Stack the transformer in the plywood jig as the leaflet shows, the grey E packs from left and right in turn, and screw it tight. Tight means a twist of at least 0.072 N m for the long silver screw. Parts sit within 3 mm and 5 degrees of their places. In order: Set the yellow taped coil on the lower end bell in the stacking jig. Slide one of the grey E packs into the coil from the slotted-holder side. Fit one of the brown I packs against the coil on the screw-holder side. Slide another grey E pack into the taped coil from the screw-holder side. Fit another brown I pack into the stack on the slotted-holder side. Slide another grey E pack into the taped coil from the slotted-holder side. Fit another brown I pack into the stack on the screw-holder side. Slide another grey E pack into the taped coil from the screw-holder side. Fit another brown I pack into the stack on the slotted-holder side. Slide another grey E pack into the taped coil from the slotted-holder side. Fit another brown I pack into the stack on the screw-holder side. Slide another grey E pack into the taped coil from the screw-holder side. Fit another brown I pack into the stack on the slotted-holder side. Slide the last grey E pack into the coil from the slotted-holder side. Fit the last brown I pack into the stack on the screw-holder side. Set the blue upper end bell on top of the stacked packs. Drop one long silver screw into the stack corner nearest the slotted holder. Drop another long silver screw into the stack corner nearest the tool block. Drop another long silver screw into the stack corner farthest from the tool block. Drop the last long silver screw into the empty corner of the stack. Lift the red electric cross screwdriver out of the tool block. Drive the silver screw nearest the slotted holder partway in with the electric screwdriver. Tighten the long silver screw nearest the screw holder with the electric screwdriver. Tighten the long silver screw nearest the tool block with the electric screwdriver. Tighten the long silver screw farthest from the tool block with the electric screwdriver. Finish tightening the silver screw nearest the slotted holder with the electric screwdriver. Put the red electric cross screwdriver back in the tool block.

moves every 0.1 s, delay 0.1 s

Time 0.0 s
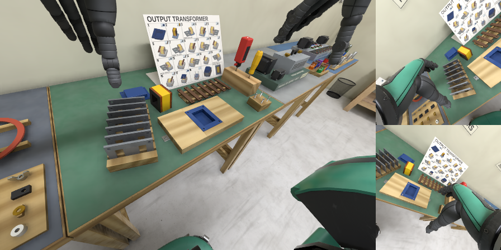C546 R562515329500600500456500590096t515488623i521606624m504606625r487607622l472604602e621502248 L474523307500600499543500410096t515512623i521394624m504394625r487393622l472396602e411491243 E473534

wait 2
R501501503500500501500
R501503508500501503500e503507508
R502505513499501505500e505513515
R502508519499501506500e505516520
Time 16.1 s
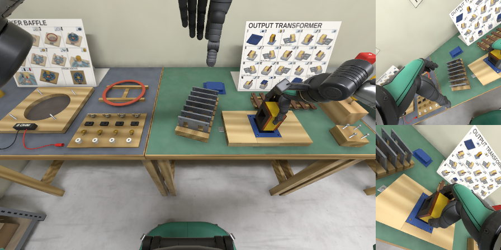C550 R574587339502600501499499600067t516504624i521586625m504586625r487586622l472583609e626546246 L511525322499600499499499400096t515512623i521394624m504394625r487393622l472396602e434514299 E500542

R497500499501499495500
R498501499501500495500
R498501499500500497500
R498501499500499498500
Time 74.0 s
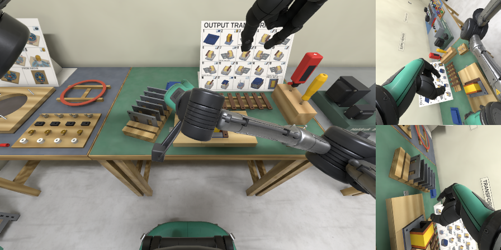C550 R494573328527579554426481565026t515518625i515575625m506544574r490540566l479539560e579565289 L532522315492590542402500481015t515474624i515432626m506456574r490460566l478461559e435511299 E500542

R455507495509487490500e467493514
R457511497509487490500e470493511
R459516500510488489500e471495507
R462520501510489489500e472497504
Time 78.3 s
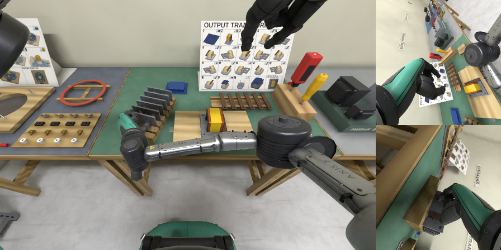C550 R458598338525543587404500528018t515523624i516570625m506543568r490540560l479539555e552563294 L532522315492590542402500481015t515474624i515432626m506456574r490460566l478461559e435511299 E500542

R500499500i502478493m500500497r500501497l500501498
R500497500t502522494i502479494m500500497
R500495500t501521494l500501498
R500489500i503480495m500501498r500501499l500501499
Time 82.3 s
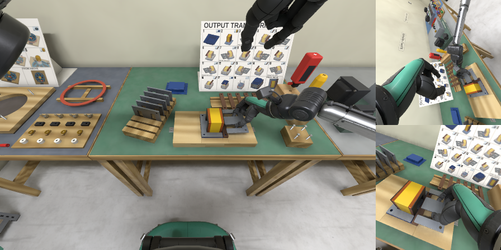C550 R546597337458591500499500600020t514523624i515570625m506545563r490543556l478542551e624548250 L532522315492590542402500481015t515474624i515432626m506456574r490460566l478461559e435511299 E500542

R500499500
hold
hold
hold
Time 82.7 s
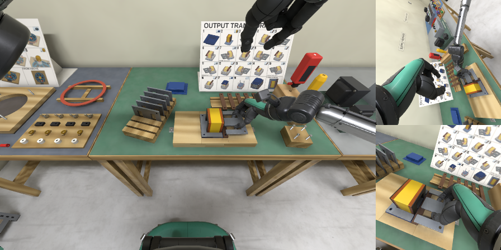C550 R546598337458591500499500600020t515523624i515570625m506545563r490543556l478542551e624548250 L532522315492590542402500481015t515474624i515432626m506456574r490460566l478461559e435511299 E500542

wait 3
R499499499
R498500499
R497501498
R496501498500501500500
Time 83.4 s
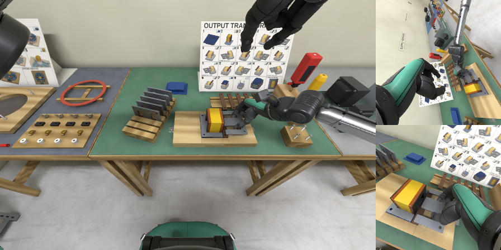C550 R545598337458591500499499600020t515523624i515570625m506545563r490543556l478542551e624548251 L532522315492590542402500481015t515474624i515432626m506456574r490460566l478461559e435511299 E500542

R495500499
R494500499
R494499499
R494499500
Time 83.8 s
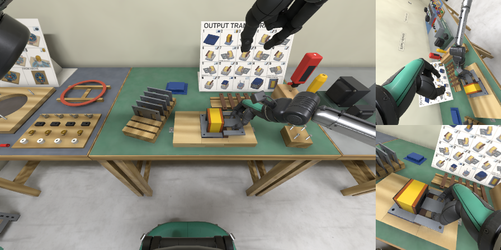C550 R543599337458591500499500600020t515523624i515570625m506545563r490543556l478542551e623550252 L532522315492590542402500481015t515474624i515432626m506456574r490460566l478461559e435511299 E500542

R495499500
R495499500
R494499499
R494498500
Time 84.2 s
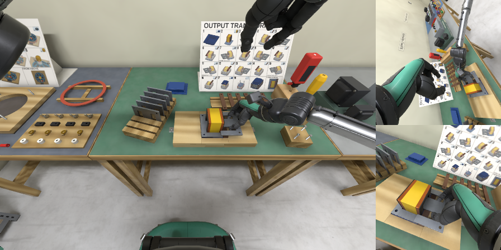C550 R540599337458591500499500600020t515523624i515570625m506545563r490543556l478542551e623551253 L532522315492590542402500481015t515474624i515432626m506456574r490460566l478461559e435511299 E500542

R494498500
R494498500
R494499499
R494499499
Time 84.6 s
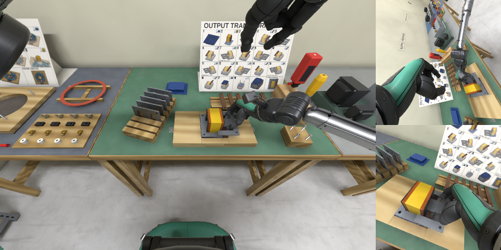C550 R538599337458591500499500600020t515523624i515570625m506545563r490543556l478542551e621552255 L532522315492590542402500481015t515474624i515432626m506456574r490460566l478461559e435511299 E500542

R495499500
R495499500
hold
R498499499
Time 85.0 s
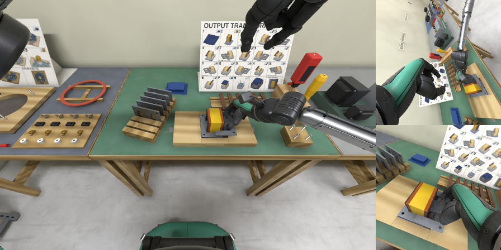C550 R536599337458591500499500600020t515523624i515570625m506545563r490543556l478542551e621554256 L532522315492590542402500481015t515474624i515432626m506456574r490460566l478461559e435511299 E500542

hold
hold
hold
R500500500t501508498i501492498
Rt500499500i500499500
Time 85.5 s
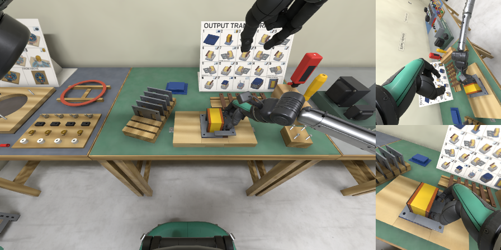C550 R535599337458591500499500600020t515523624i515570625m506545563r490543556l478542551e621554256 L532522315492590542402500481015t515474624i515432626m506456574r490460566l478461559e435511299 E500542

Ri500501500
Rt500498500i500501500
Rt500498500i500502500
Rt500497500i500503500
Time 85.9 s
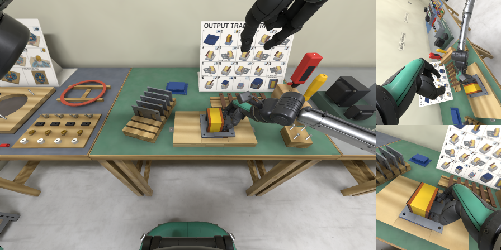C550 R535599337458591500499500600023t515521624i514572625m506545563r490543556l478542551e621554256 L532522315492590542402500481015t515474624i515432626m506456574r490460566l478461559e435511299 E500542

Rt500496500i500503500
hold
Rt500497500
hold
hold
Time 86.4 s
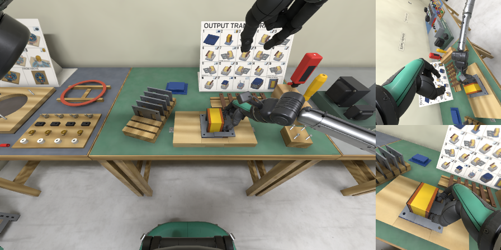C550 R535599337458591500499500600028t515517624i514575625m506545563r490543556l478542551e621554256 L532522315492590542402500481015t515474624i515432626m506456574r490460566l478461559e435511299 E500542

hold
R500498500
R500497500t499500500
R501495499500499500500m500499503r500499502l500499501
R504493497500498500500t500501500m500500506r500498506l501498505
R510494494501496500500t501502500m500500506r500499504l500499504
